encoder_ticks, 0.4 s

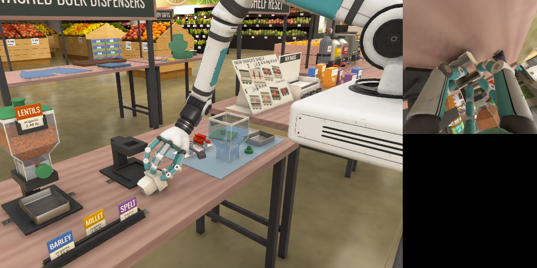R joints -6 60 99 77 45 -149, 580 230 56, 4 70 -71, 4 71 70, 35, tips 0 -22 147, 34 -9 148, 16 21 147, -16 22 147, -34 -9 148. Torso joints 748. Base. Camera -86 694 480, 66 -66 -36, -71 -71 -1
1981,2726,3170,2929,2565,350,35,0,-22,147,34,-9,148,16,21,147,-16,22,147,-34,-9,148,748,0,0,2048

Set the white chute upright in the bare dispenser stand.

1981,2726,3170,2929,2566,350,34,0,-22,147,18,-11,143,16,21,147,-15,21,147,-18,-11,143,748,0,0,2048
